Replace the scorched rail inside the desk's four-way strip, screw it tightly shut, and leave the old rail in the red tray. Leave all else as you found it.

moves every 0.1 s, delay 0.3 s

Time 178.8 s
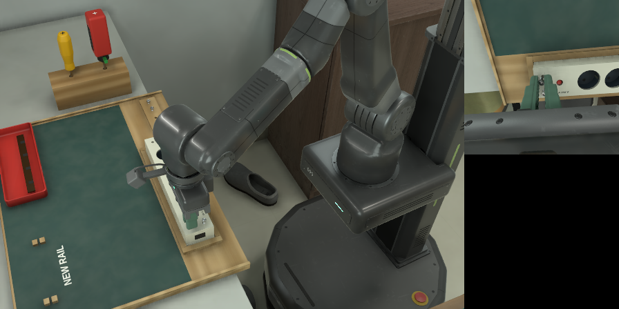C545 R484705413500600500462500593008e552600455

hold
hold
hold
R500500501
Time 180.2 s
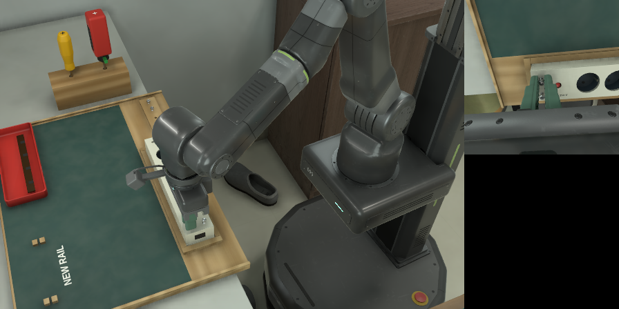C545 R483707413500600500462500593008e551601454

hold
R500499501
hold
hold
hold
R501499501
hold
hold
hold
R500499501500500500511
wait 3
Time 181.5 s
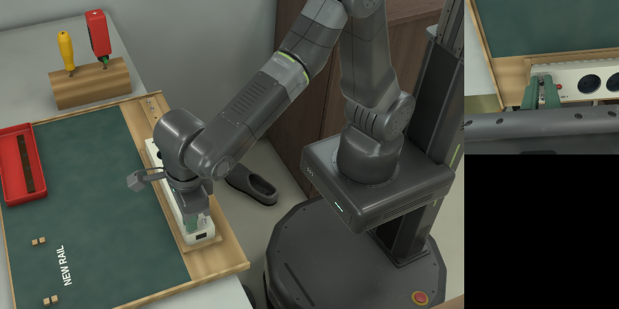C545 R483708413500600500462500593008e551601454

hold
R501494501
R501487502
R499481508
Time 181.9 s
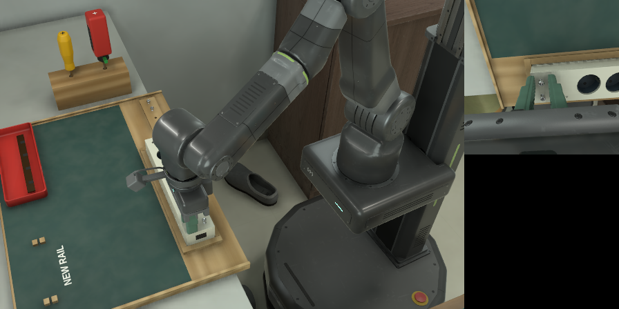C545 R483708413500600500462500593019e551601454

R495480517
R490486532
R486495546
R484501556
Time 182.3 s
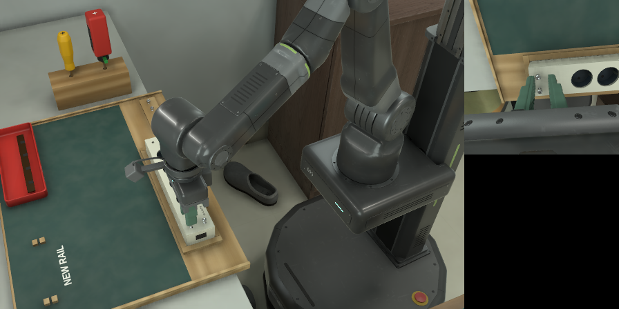C545 R483702416500600500462500593019e552600456

R482502560
R482502561
R482502560
R482502560
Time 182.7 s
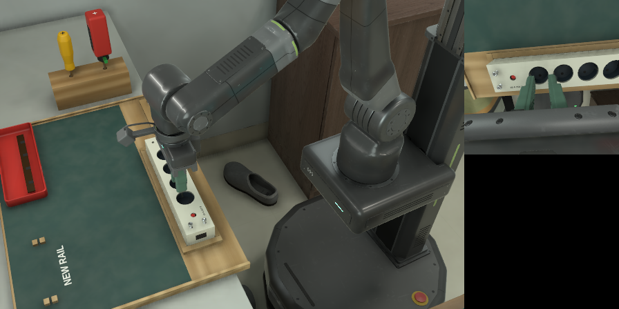C545 R477700436501600499462501593019e552597464

R482502560
R482503560
R482504560
R482506560
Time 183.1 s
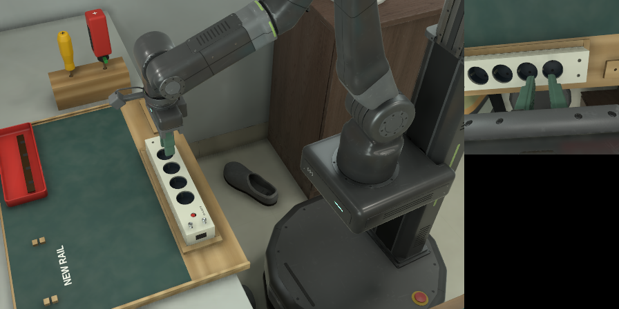C545 R468702466501600499462501593019e548597475

R482509559
R483512556
R484513552
R488514540
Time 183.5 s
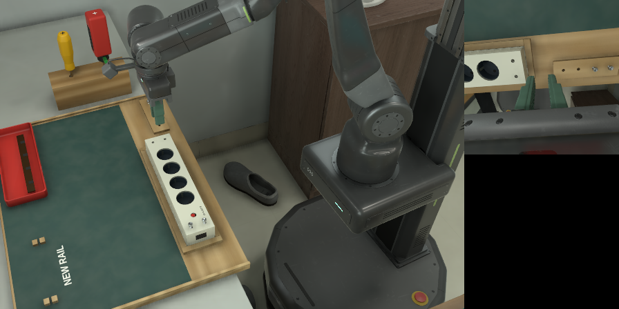C545 R460705492501600499462501593019e540600483

R493516524
R497515511
R500512503
R501510499
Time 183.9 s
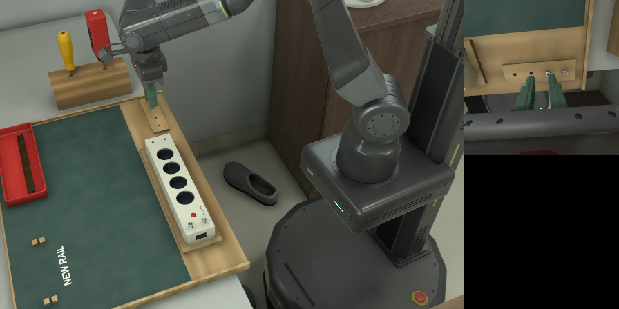C545 R455711509501600499462501593019e531604490

R501509499
R501506499
R501501499500500501481
hold
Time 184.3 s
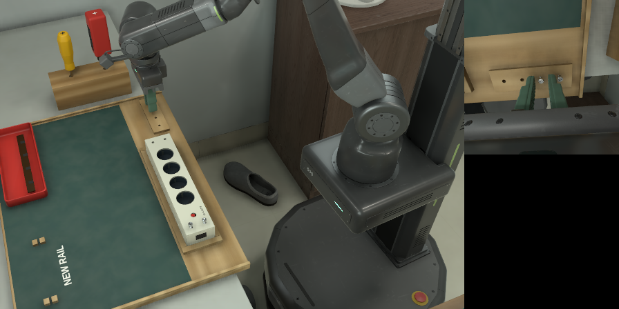C545 R454717510501600500462501593019e529606491

R502499500
hold
R501499500
hold
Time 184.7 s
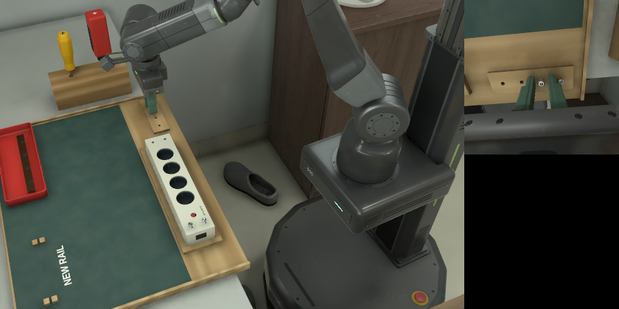C545 R455717510500600500462500593008e529606491

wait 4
R502499499
R502499498
hold
hold
R501498500
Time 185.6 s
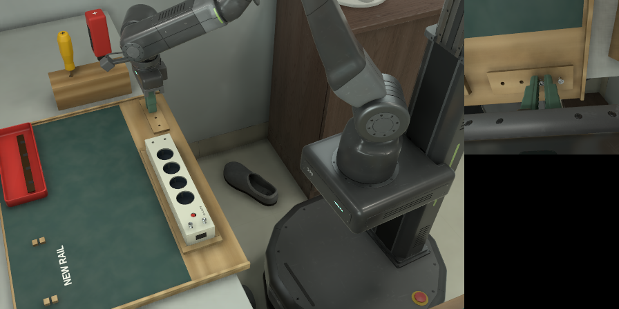C545 R455717510500600500462500593008e529606491

R501492500
R502484498
R504476490
R508472480
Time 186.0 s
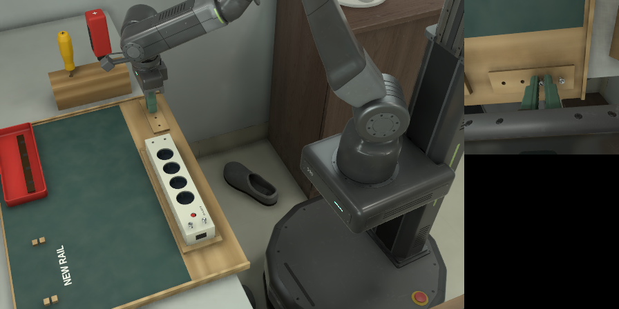C545 R455716510500600500462500593008e529606490

R513475465
R518482452
R520486446
R519488447
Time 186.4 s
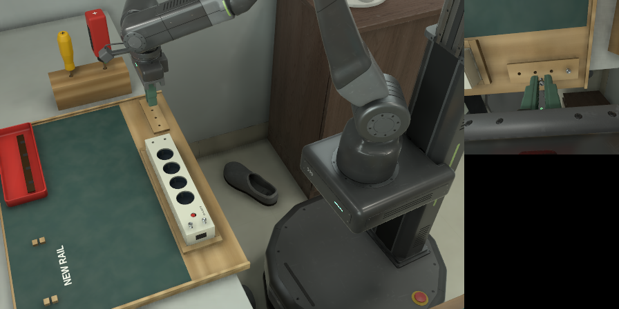C545 R457706501500600500462500593008e537601487

R515494457
R510502469
R505510484
R502513494
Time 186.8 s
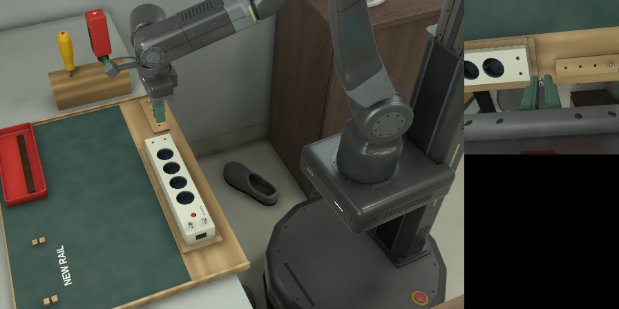C545 R464701481500600500462500593008e544598481

R501509499
hold
hold
R501499500
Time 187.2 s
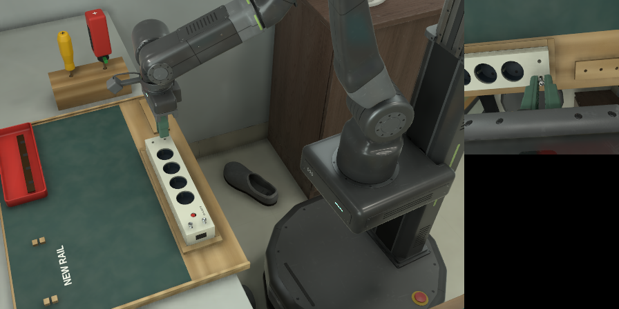C545 R466706475500600500462500593008e544598478

hold
R501500500
hold
R502501500
R502501500
R501502500
R500503500
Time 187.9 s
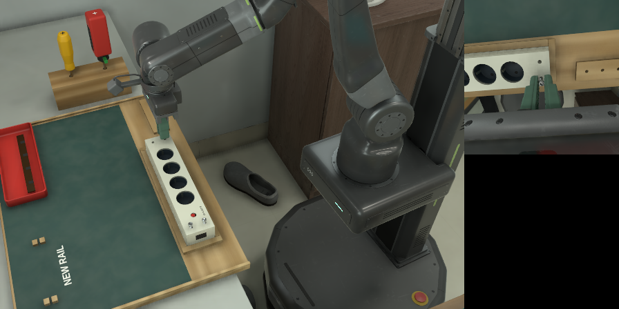C545 R466706475500600500462500593008e544598478

R501503500
R501503500
hold
R501500500
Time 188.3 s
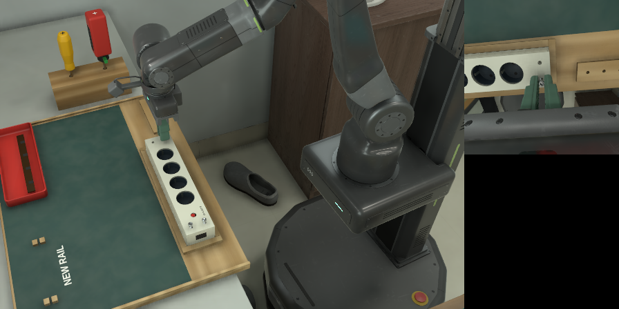C545 R466707475500600500462500593008e544598477

hold
hold
R501500500500500500511
hold
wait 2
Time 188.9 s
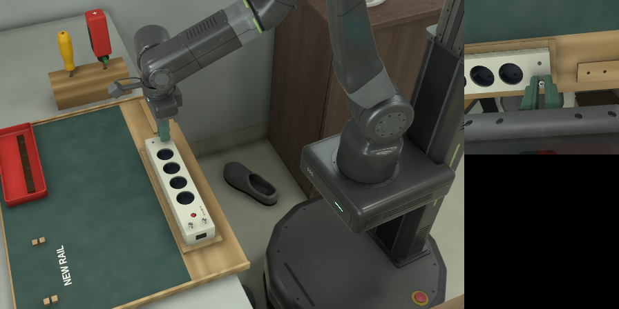C545 R466708475500600500462500593008e544599477

R501495500
R501488500
R499483505
R496483513
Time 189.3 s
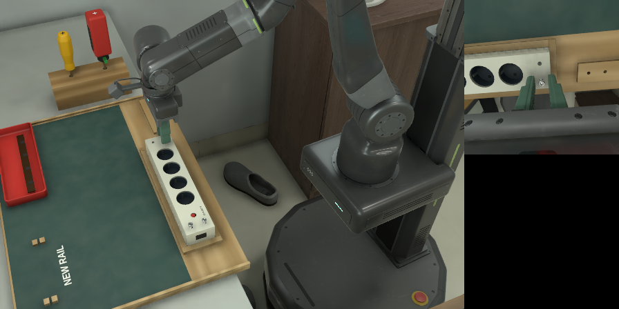C545 R466707475500600500462500593019e544599477

R491491526
R486503540
R483511551
R481512556
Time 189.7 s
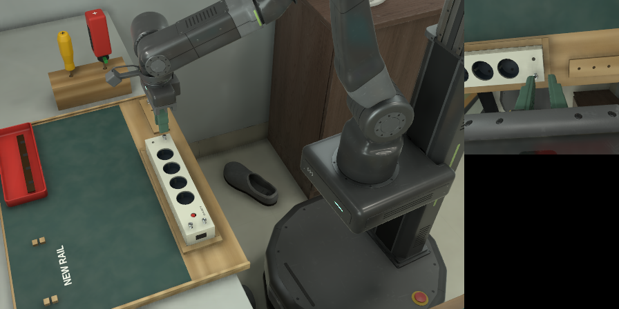C545 R465702479500600500462500593019e546598479

R482512556
R483511552
R487512541
R493514525
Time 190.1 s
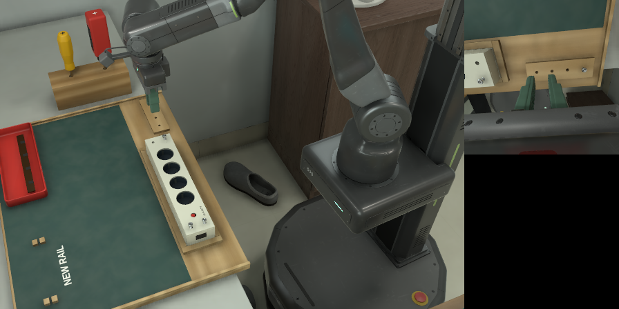C545 R456707504500600499462501593019e535602488

R497513512
R499511504
R501510500
R502510499
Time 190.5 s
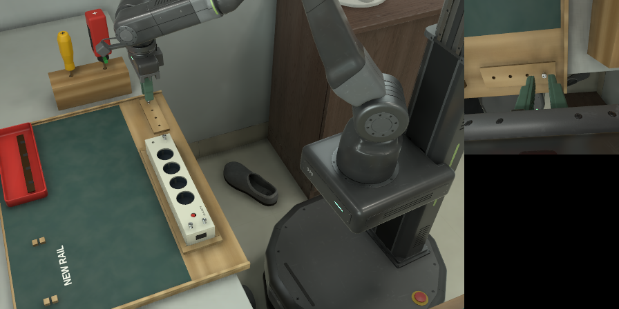C545 R452713517500600499462501593019e528607493

R501507499
hold
R501499499500500500481
hold
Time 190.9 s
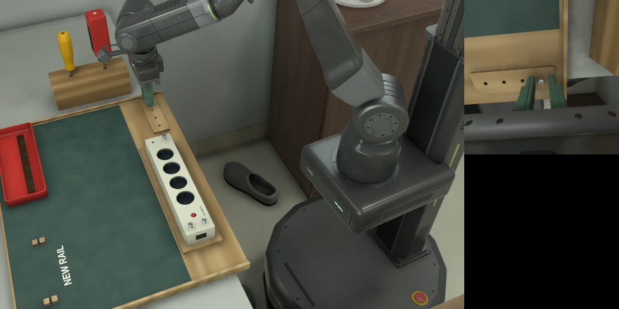C545 R452717517500600500462500593019e526608494

hold
R502499500
hold
hold
hold
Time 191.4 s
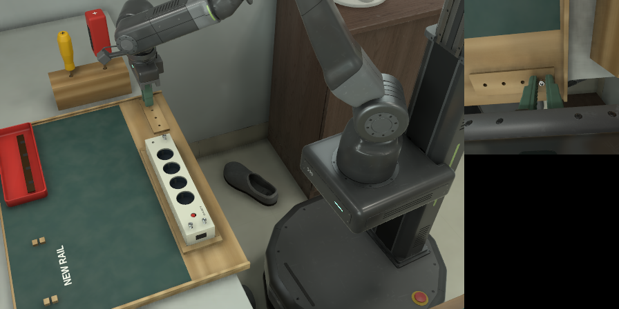C545 R452717517500600500462500593008e526608494

hold
R501490499
R502480497
R506474486
R512474471
R518478454
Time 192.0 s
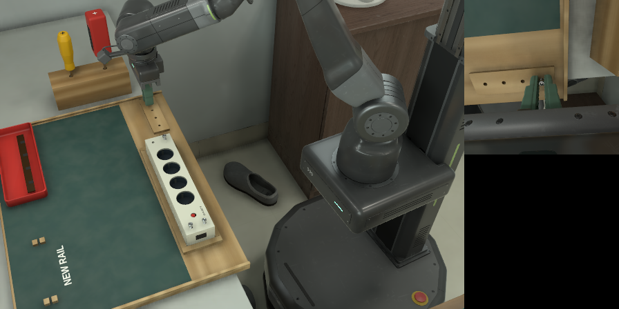C545 R452714517500600500462500593008e528607493

R521484443
R518487437
R513488436
R504493445
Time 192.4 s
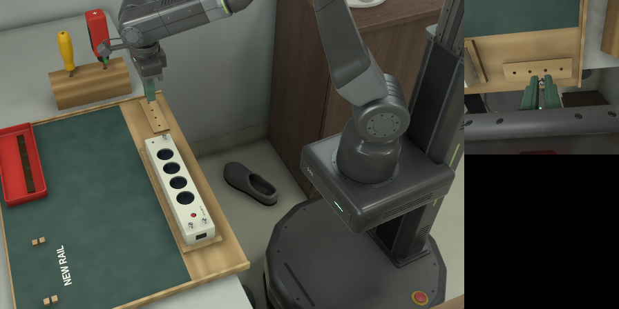C545 R457705502500600500462500593008e538600486

R498500458
R496509475
R498514490
R500511498
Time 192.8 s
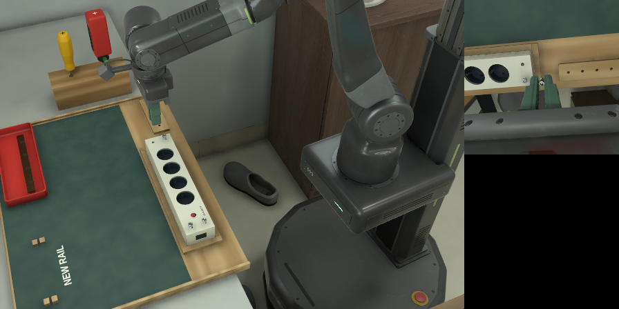C545 R461701479500600500462500593008e543599479

hold
hold
hold
hold
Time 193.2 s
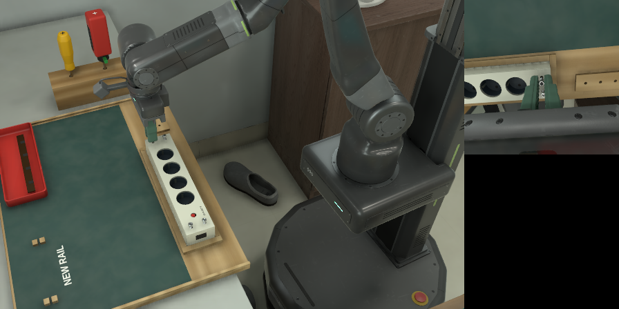C545 R459706472500600500462500593008e540601476

R501500500
hold
R501501500
R501501500
R501502500
R501502500
R501503500
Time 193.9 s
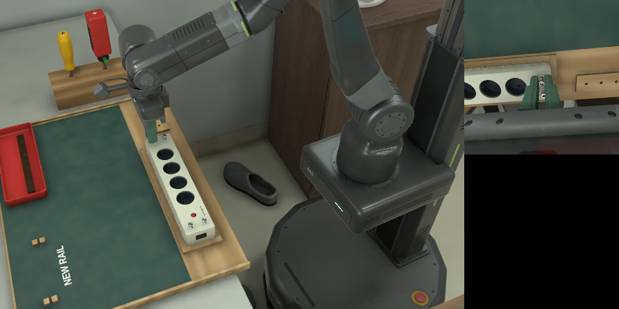C545 R459706472500600500462500593008e539601476

R502502500
R502501500
hold
hold
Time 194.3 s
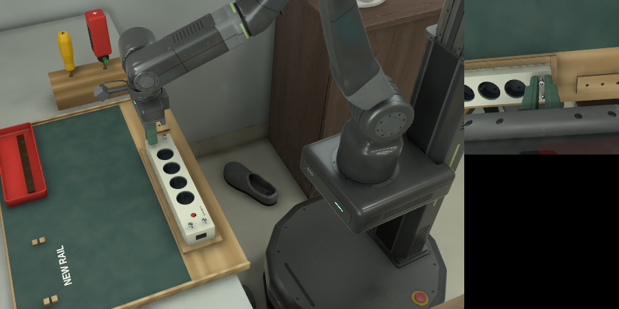C545 R459708472500600500462500593008e539601476

R501499500500500500511
hold
hold
hold
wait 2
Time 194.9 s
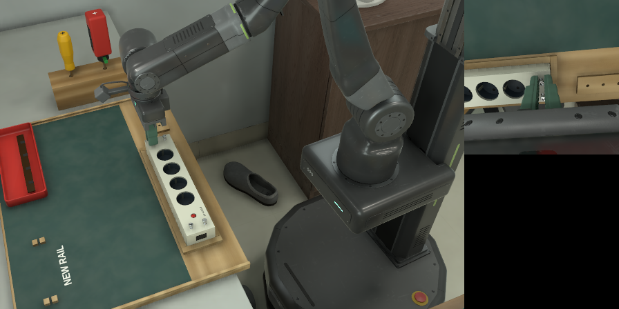C545 R460708472500600500462500593017e539601476

R501495500
R501486500
R498473507500500500540
R491461517500500500540
R484454528500499500540
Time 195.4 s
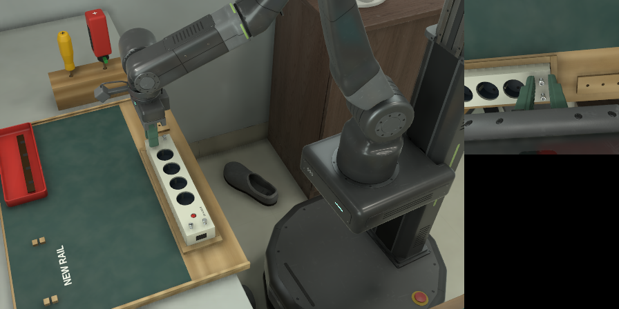C545 R460707472500600500462500593019e539601476

R479452536500498500540
R477453541500498500540
R476454543500499500540
R475457545501499500522
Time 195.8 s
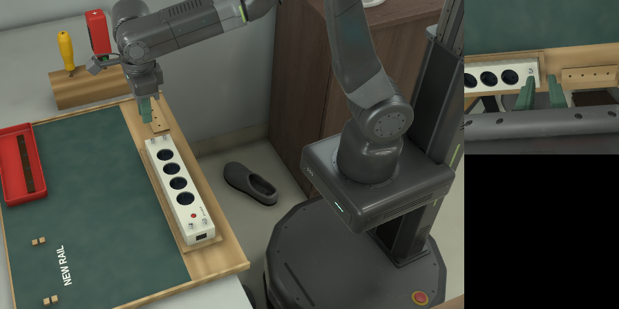C545 R455689481500600500461500592026e541599481

R473464548501499500500
R471473551
R469482555500499500500
R468489555
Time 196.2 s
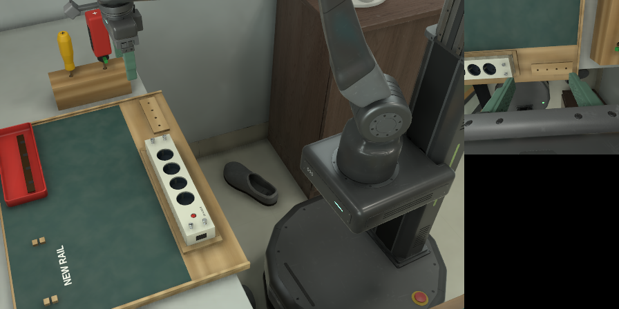C545 R445672498500600500460500591080e536602486

R469494554
R475497544
R483498530
R491498516
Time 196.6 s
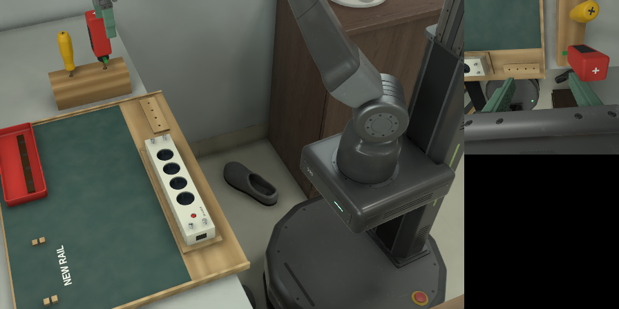C545 R430663524501600499458501591080e515617498

hold
R501500501
hold
hold
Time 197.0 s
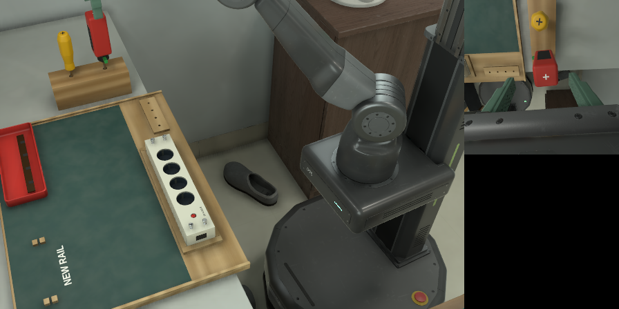C545 R424662535501600500458501591080e508625503

R501506500
R501514501499499501500
R501524501
R502533501
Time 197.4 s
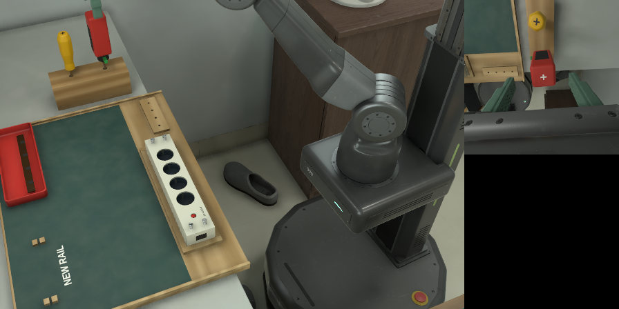C545 R424662536501600500458500591080e507626503

R502537500
R501535500
R501527499
R501518499
